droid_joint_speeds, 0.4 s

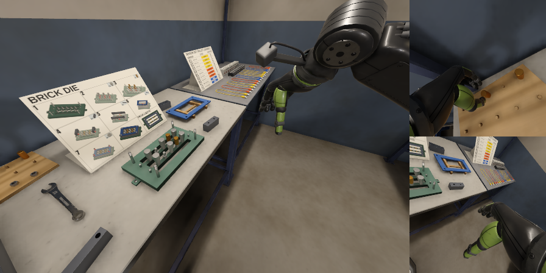R joints 110 48 -73 112 81 -98 61, 457 -181 231, 0 0 -100, 100 0 0, 96, tips 15 -12 123, 21 106 124, 4 106 125, -13 107 122, -28 104 102. L joints 124 83 -121 59 66 -68 47, 407 761 68, 0 0 -100, -39 -92 0, 29, tips 15 -25 124, 24 -69 126, 6 -69 125, -9 -40 66, -21 -39 59. Torso joints 310. Base. Camera 107 2 441, 78 0 -62, 0 -100 0

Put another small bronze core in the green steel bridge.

[0.00, 0.00, 0.00, 0.00, 0.00, 0.00, 0.00, 0.00, 0.000, 0.000, 0.000, 0.000, 0.000, 0.000, 0.000, 0.000, 0.000, 0.000, 0.000, 0.000, 0.000, 0.000, 0.000, -0.01, 0.01, 0.00, 0.02, -0.01, 0.01, 0.02, 0.69, 0.000, 0.003, 0.000, 0.000, 0.000, 0.000, 0.000, -0.003, 0.000, 0.000, 0.000, 0.000, 0.000, 0.000, 0.000, 0.000, 0.000, 0.000, 0.000]
